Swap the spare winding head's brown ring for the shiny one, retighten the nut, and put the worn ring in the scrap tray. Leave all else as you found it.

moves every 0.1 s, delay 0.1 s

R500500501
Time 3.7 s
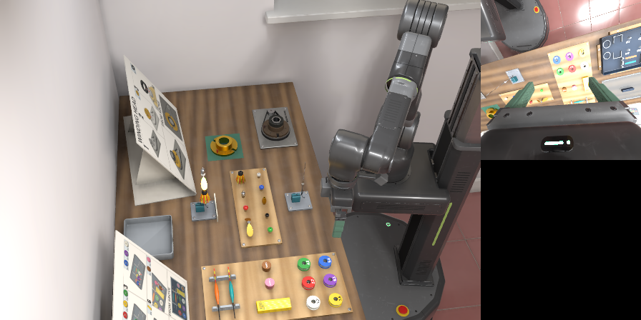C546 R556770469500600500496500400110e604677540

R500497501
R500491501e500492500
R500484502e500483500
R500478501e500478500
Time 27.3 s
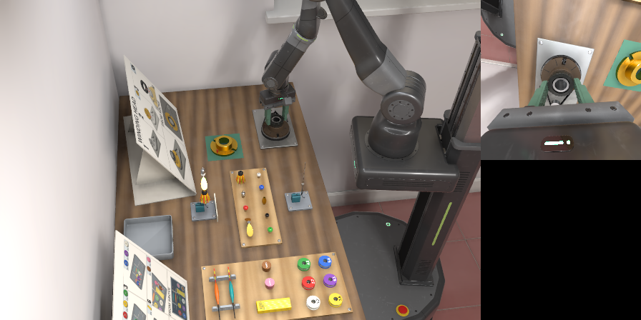C546 R527818608500600500419500442051e548672585

R502498499500441501500
R502498500500440500500
R502498500500440500500
R502498500500441500500
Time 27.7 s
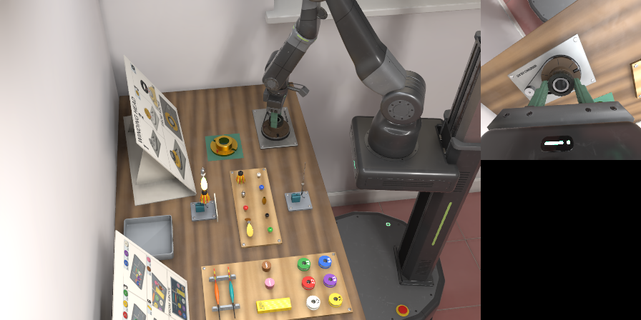C546 R527818608500600500495500400051e548672585

R502498500500441500500
R502498500500440500500
R502498500500440500500
R502498500500441500500
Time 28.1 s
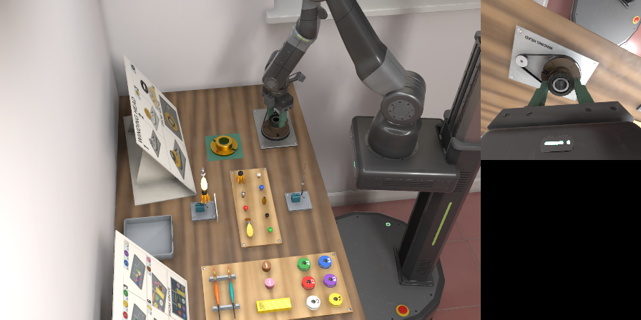C546 R527818608500600500575500434051e548672585

R502498500500441500500
R502497501500440500500
R502497501500440500500
R501497501500441501500
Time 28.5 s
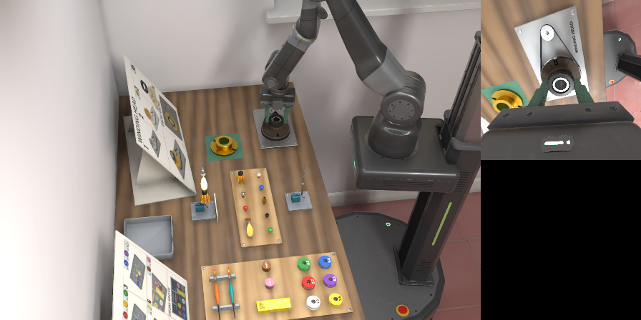C546 R527818608500600499599500517051e548672585

R501497501500441501500
R501497501500444501500
R501497500500465501500
R501497500500488501500
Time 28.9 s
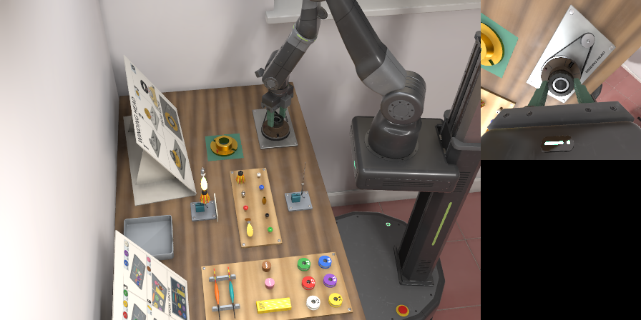C546 R527818608500600500554500584051e548672585

hold
hold
R501497500500500500510
hold
hold
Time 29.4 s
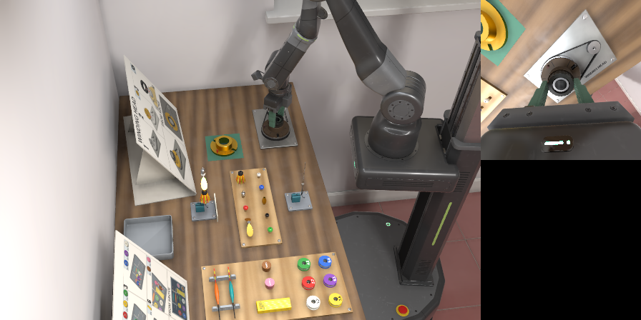C546 R527817608500600500550500586051e548672585

hold
R500500500500514500500
R500501500500537500500
R501501500500553500500
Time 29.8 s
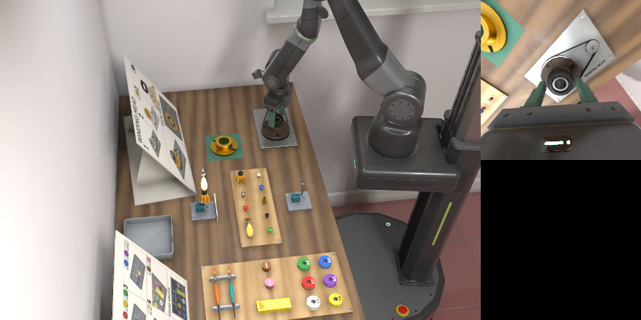C546 R527817608500600500563500577061e548671585

R501500499500559500500
R501500499500559500500
R501500499500559500500
R501500500500559500500
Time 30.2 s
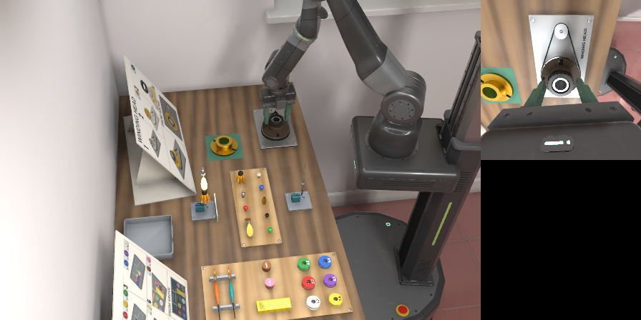C546 R527817608500600500600500501061e548672585

R501500500500559500500
R501500500500559500500
R501500499500559500500
R501500499500546500500
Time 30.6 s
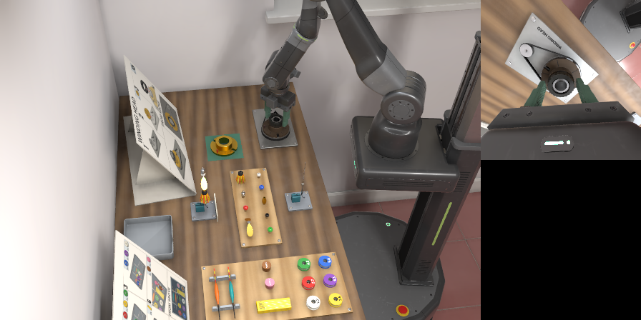C546 R527818608499600500564500423061e548672585

R501500499500523500500
hold
R500499500
hold
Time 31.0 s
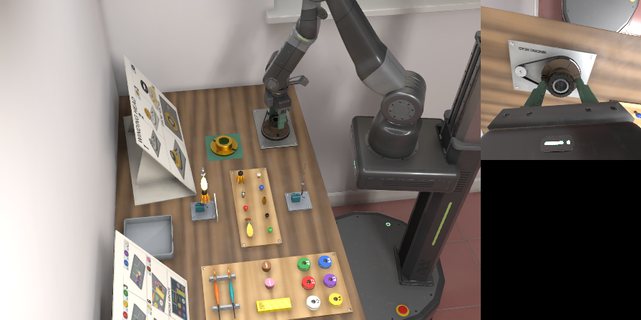C546 R527818608500600500537500407061e548672585

R501499500500500500460
R501499499500500500460
R501499499500500500460
hold
hold
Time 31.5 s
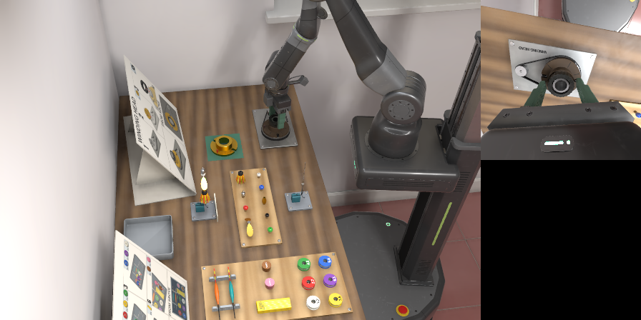C546 R527818608500600500537500407052e548672585

R501499500500500500490
R501499500500486500490
R501499500500463500490
R501499500500447500500
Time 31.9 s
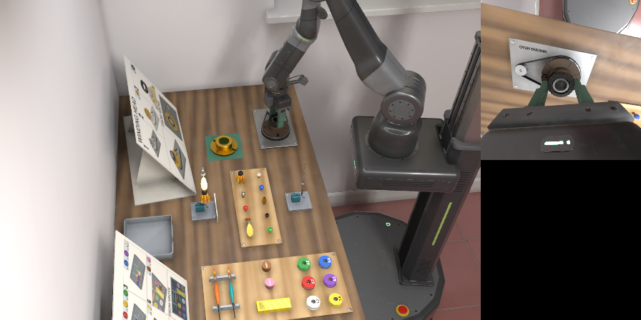C546 R527818608500600500551500414051e548672585

R501498500500441500500
R501498500500440500500
R501498500500441500500
R501497500500441500500
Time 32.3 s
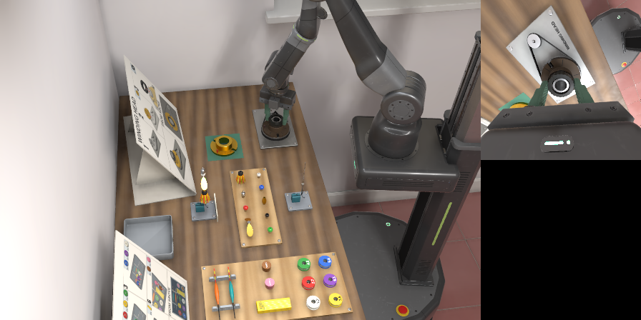C546 R527818608500600500599500484051e548672585

R501497500500441500500
R501497500500441500500
R501498500500441501500
R501499499500454501500
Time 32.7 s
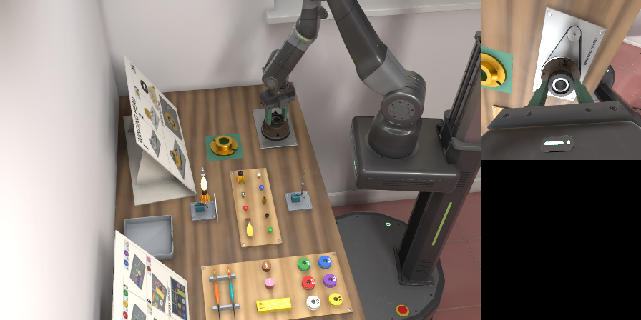C546 R527817608500600500575500567051e548671585

R501499499500477500500
hold
hold
hold
